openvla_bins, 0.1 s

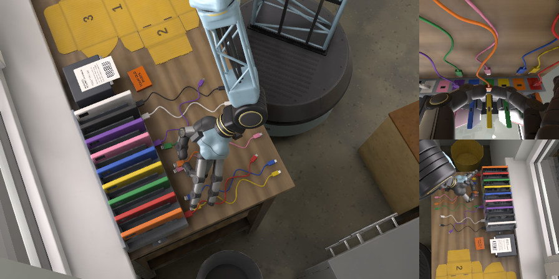R -71 62 1312, -59 51 62, 35 86 -36, 8, tips 0 -17 158, 30 126 155, 0 14 161, -30 126 156. Camera 2052, 0 -34 -94

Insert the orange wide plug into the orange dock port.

133 141 124 132 125 125 0 128 128 128 128 128 128 128 128 128 128 128 128
